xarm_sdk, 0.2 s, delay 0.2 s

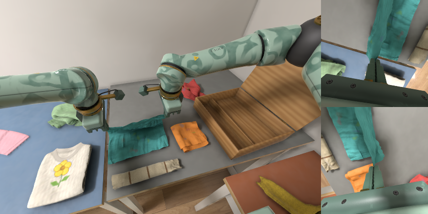R 493 -128 119, 14 1 -99, 99 2 14, 2. L 487 108 120, 14 0 -99, -99 -2 -14, 2. Base. Head -14 46. Camera 175 -20 503, 68 -17 -72, -25 -97 0
right.set_servo_cartesian([493.3, -127.9, 119.2, 172.0, -0.3, 91.0])
right.set_gripper_position(13)
left.set_servo_cartesian([486.8, 108.5, 120.5, -172.2, -0.2, -88.7])
left.set_gripper_position(13)
base.move(0.0, 0.0, 0.0)
head.move(-14.4, 45.7)

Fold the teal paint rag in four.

right.set_servo_cartesian([460.3, -123.5, 95.6, 166.3, -0.3, 92.0])
right.set_gripper_position(0)
left.set_servo_cartesian([451.6, 112.1, 96.1, -166.6, -0.7, -87.9])
left.set_gripper_position(5)
base.move(-0.1, 0.1, 0.0)
head.move(-14.2, 45.8)
